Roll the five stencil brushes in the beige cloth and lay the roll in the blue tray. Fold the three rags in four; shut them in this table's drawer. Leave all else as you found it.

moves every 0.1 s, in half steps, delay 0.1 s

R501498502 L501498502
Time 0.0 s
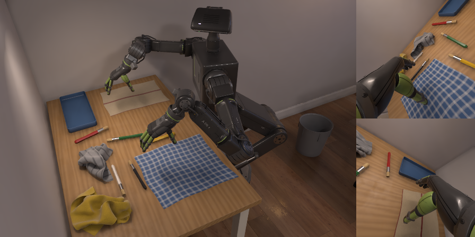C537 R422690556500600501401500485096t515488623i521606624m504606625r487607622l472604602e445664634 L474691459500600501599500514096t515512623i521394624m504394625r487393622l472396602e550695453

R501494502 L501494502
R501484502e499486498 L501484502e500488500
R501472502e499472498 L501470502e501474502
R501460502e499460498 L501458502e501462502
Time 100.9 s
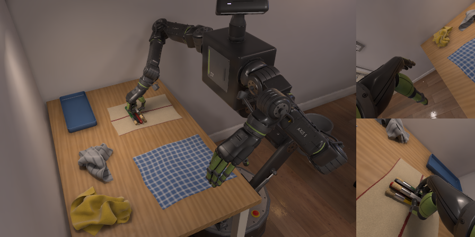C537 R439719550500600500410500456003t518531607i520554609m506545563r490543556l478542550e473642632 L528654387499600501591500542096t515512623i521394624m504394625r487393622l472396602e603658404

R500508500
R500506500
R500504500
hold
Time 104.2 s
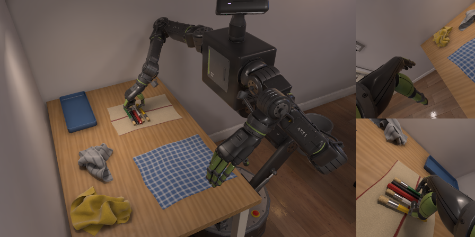C537 R438714551500600500410500456017t517524607i517570608m506544572r490541563l479539557e475640633 L528654387499600501591500542096t515512623i521394624m504394625r487393622l472396602e603658404

R461456522500488500500r500500502l500500502
R453454527500486500500m500500501
R451458528500486500500
R456464526500486500500
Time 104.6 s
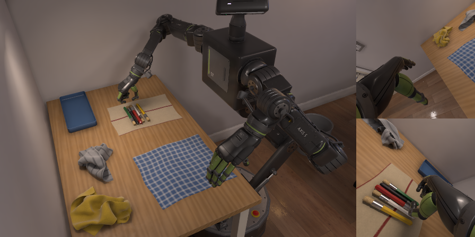C537 R428704556500600500415500447017t517524607i517570607m506544574r490540566l479539560e480637637 L528654387499600501591500542096t515512623i521394624m504394625r487393622l472396602e603658404

R467474519500488500500
R478484511
hold
R500498500
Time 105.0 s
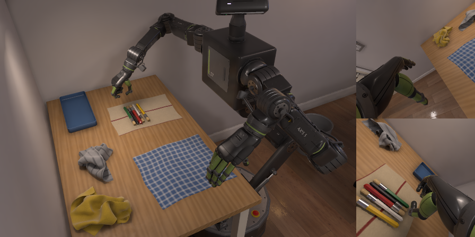C537 R423701559500600500418500443017t517524607i517570607m506544574r490540566l479539560e481636638 L528654387499600501591500542096t515512623i521394624m504394625r487393622l472396602e603658404

hold
Ri500500501
Rt500498504i499504506m500500504r500500501
Rt501489513i499515515m499503520r500498512l501498505
Rt502476517i501528516m498524542r498512541l501500525
Rt501469513i503530510m498554546r497546554l497523546
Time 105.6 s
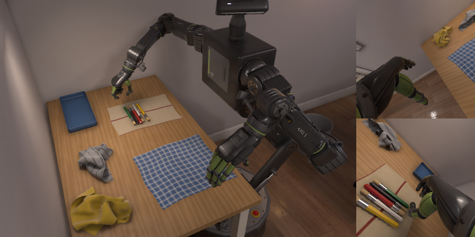C537 R423701559500600500418500443028t518518615i516579619m506544586r490538573l479538562e481636638 L528654387499600501591500542096t515512623i521394624m504394625r487393622l472396602e603658404

Rt500474504i505520502m499553530r497562542l491558540
Rt497486499m500539510r499551517l492560520
Rt497494499i502502500m500519500r500529500l496542499
Rr500512498l500518493
